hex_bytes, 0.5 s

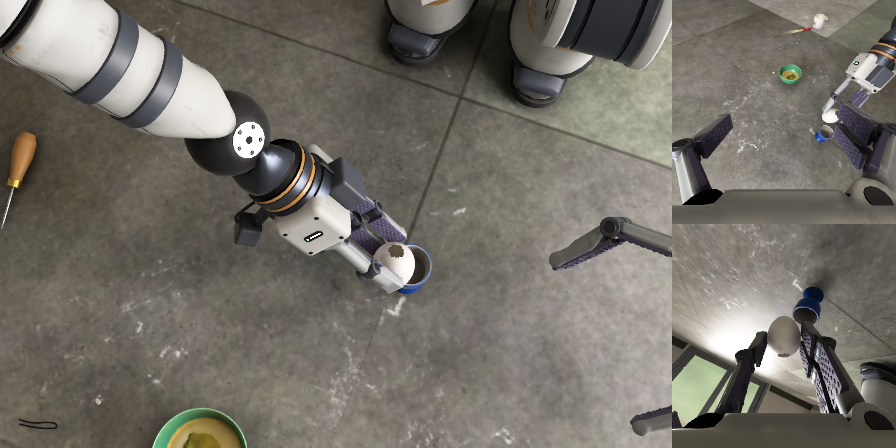R 39 713 182, 58 78 -25, -9 36 93, 42. L 191 555 74, -76 60 -26, -36 -4 93, 120. Camera 857, -1 96 29, 100 1 0

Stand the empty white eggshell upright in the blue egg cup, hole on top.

7738938AA6CD781C3BA8D800800800800800800000
